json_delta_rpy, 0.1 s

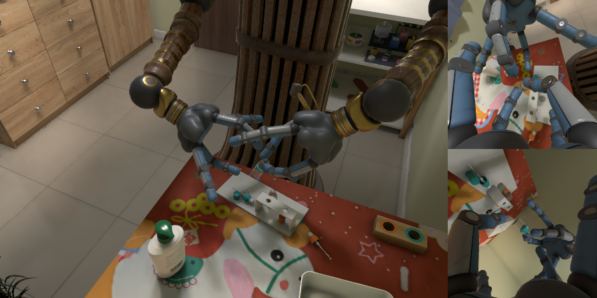R 479 129 183, -9 90 -42, -4 42 91, 99, tips 0 -59 179, 146 0 157, 0 59 179, -146 0 157. L 471 188 194, 28 -68 -67, -81 -54 21, 11, tips 0 15 179, 116 0 177, 0 -15 178, -116 0 177. Base. Camera 1004 375 762, -63 -36 -69, -50 87 0

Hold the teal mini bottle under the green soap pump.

{"right": {"position": {"x": 1.5, "y": -11.3, "z": 5.6}}, "left": {"grip": 0.00}}
